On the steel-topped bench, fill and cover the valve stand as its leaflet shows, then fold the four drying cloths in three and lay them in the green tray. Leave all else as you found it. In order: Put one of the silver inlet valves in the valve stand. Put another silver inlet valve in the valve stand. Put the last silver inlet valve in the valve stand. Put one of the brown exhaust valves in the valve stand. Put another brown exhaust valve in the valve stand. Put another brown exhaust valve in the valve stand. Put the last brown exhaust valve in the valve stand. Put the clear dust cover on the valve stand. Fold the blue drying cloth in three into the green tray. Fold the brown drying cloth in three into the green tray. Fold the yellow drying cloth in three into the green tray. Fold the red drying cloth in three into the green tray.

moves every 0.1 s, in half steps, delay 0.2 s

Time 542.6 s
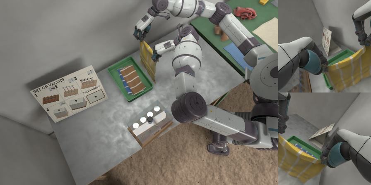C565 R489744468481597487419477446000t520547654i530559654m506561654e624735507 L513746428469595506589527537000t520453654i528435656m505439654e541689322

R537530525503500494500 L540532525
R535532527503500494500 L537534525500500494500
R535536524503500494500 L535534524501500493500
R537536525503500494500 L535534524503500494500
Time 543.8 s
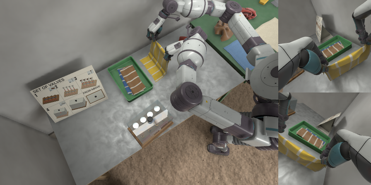C565 R511764483490599493417488445000t520548654i530559654m506561654e645741515 L535766443480598510592515538000t520453654i528435656m505439654e542701340

R531540523503500494500e533502507 L533540524501500493500
R531540523 L533540524501500493500e506522528
R534538523503500497500 L531540523500500494500e507522530
R534540523501500496500 L531538523501500496500e507518527
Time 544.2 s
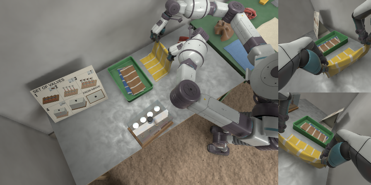C565 R517772488493600495417492445000t520548654i530559654m506561654e651742517 L542774448484598511592510538000t520453654i528435656m505439654e542707346

R533540524503500494500 L533540521500500494500
R531538523 L531538523500500494500
R533538521 L531540523500500494500
R533538521501500499500 L533538524500500494500e503548528
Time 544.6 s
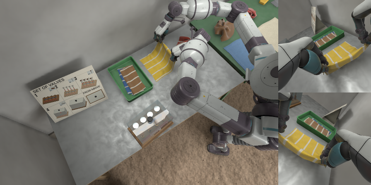C565 R524780493496600497417495445000t520548654i530559654m506561654e658744518 L548782452488599511592507538000t520453654i528435656m505439654e544711352

R534538523503500497500e517506503 L534540523500500494500e500564528
R534540523e530508501 L534540523500500494500e501558530
R533540521500500497500e531500503 L531540523499500496500
R535540524500500497500e531502503 L533540524499500496500
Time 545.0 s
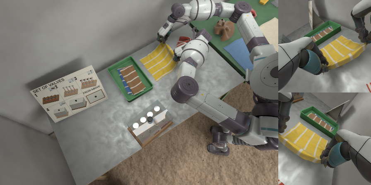C565 R531788497497600499417497445000t520548654i530559654m506561654e664746518 L555790457492599511592504538000t520453654i528435656m505439654e545722357

R534536523 L534540523499500496500
R531532523501500499500 L530532521499500496500
R527530518503500497500 L527530518
R523526514 L521524516497500497500
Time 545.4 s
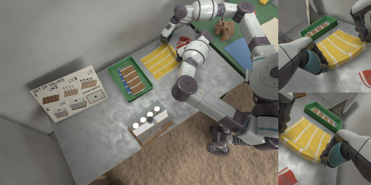C565 R537796502498600499417498445000t520548654i530559654m506561654e671746519 L562798462495599510593501538000t520453654i528435656m505439654e547728364

R518520513 L518520513e513508518
R513514510 L513514510499500499500e510500513
R510510507 L510510507e507504510
R506508503 L506506503e504504507
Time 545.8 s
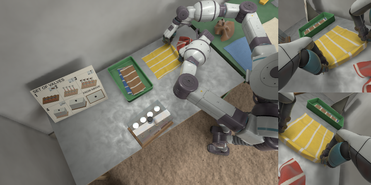C565 R542801505499600500417499445000t520548654i530559654m506561654e674746519 L566803465496600508592500538000t520453654i528435656m505439654e550730368

hold
L500500500
hold
hold
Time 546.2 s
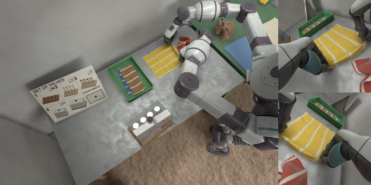C565 R543802505499600500417499445000t520548654i530559654m506561654e674747519 L567804465496600508592500538000t520453654i528435656m505439654e551730368

hold
R503502503 L503504503499500499500
R507508504 L506508503
R510514507 L511514506497500497500e507518513
R513516507501498499500 L513518507e506530511
R514518508 L513520510496500499500e507540513
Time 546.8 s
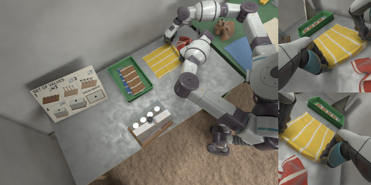C565 R544803506499600500417500445000t520548654i530559654m506561654e676747519 L568805466497600507593500538000t520453654i528435656m505439654e551732369

R511518508 L511520508496500499500e509540514
R510518507 L511518506
R507512504t505532487i498483492 L507514504t505465486
Rt504520492i499494497m500500498 Lt504477491i501513494m501499498
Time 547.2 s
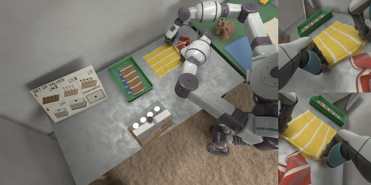C565 R546806507500600501417500444000t520548654i530559654m506561654e677747519 L570809467499600505592499538000t520453654i528435656m505439654e553739372

Rt502497498i500512501m499517501 Lt502501497i502493499m501484500
Rt501482500i500522501m500523502 L500498500t501520500i502481500m501477502
Rt501476500i499524500m500519500 Lt501524500i501478499m501481501
Rm500515500 Lm500485501
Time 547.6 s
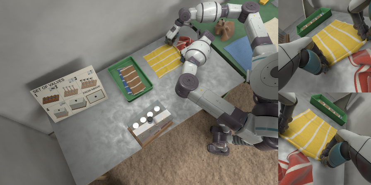C565 R547807508500600501417500444000t520549652i530565655m506569654e678747519 L571810468499600505592500538000t521451653i529432655m506431653e553740372

Rt500491500i499511500 Lt500507499
Rt500498500
Lt500499500i499500500m500499500
Rt500501500 Li500501500
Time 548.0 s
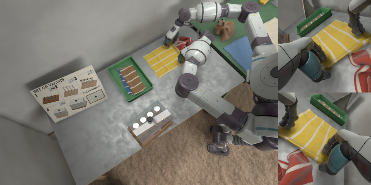C565 R547807508500600501417500444041t521526653i530588655m506588655e678747519 L571810468499600505592499538042t522473653i530411655m506412655e553740372

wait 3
L500498500
R500498500
R497494500 L499494499
R496490499 L494492497499500499500
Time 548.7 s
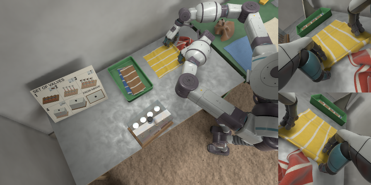C565 R547807508500600501417500444041t521527653i530589655m506589655e678747519 L571810468499600505592499538041t521473653i530412655m506411655e553739372

R492482497 L492482494
R487476496 L489476494
R483474494 L486474492497500500500
R480478492 L483478489
